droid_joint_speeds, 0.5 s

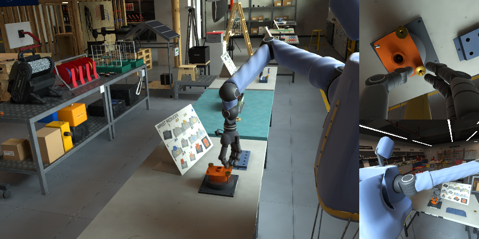R joints 109 58 -124 132 -69 -5 -82, 543 -325 111, 1 1 -100, -46 -89 -1, 26, tips 0 -25 177, 15 24 178, -15 23 178. Torso joints 773. Base. Camera 282 1134 871, 31 -89 -33, -95 -31 -5

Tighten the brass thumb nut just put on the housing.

[0.03, -0.01, -0.06, 0.00, 0.04, -0.01, -1.68, 0.83, 0.000, 0.000, 0.000, 0.000, 0.000, 0.000, 0.000, 0.000, 0.000, -0.005, 0.000, 0.000, 0.000]
